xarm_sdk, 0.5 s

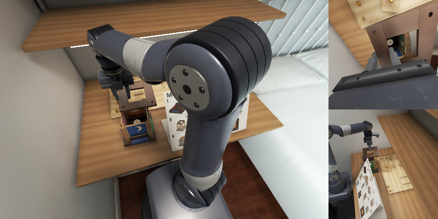R 420 190 244, 0 1 -100, -4 -100 -1, 35. Base. Camera 12 133 655, 58 -17 -80, -28 -96 0
arm.set_servo_cartesian([420.2, 189.8, 243.9, -179.3, 0.1, -2.2])
arm.set_gripper_position(272)
base.move(0.0, 0.0, 0.0)

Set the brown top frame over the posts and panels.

arm.set_servo_cartesian([408.8, 199.9, 230.0, -179.0, 1.5, -2.2])
arm.set_gripper_position(0)
